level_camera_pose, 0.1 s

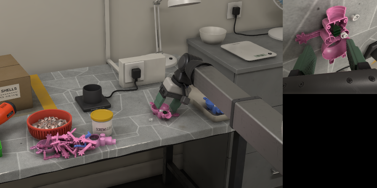R 96 769 1554, -44 89 7, -83 -38 -41, 62. Camera 807, 0 42 91, 100 -1 0
R524692639456589507417462459062

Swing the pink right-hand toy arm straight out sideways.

R524685638457590507416463461062
